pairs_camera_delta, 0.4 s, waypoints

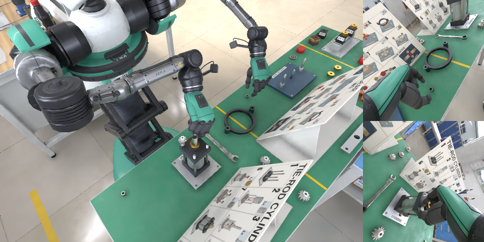R 45 38 696, -25 74 62, 59 62 -51, 2, tips 16 36 124, 15 59 126, 7 45 63, -10 43 56, -22 42 51. L 289 -129 933, -6 62 78, -24 -77 59, 21, tips 15 -21 124, 15 -72 125, 6 -43 73, -10 -40 66, -21 -39 59. Base. Camera 733, -8 -60 -80

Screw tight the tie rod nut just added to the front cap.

R: position x=-3 y=+0 z=+0 rotation rx=-2.8 ry=-30.0 rz=-40.0 grip=+5 thumb thumb_x=-1 thumb_y=-4 thumb_z=+0 index index_x=+0 index_y=+2 index_z=-1 middle middle_x=+0 middle_y=-1 middle_z=+0 ring ring_x=+0 ring_y=-1 ring_z=+0 little little_x=+1 little_y=+0 little_z=+0 | L: position x=-1 y=+0 z=+0 rotation rx=+0.0 ry=+0.1 rz=+0.0 grip=-1 thumb thumb_x=+0 thumb_y=+0 thumb_z=+0 index index_x=+0 index_y=+0 index_z=+0 middle middle_x=+0 middle_y=+0 middle_z=+0 ring ring_x=+0 ring_y=+0 ring_z=+0 little little_x=+0 little_y=+0 little_z=+0 | base forward=+0 left=+0 turn_left=+0.0
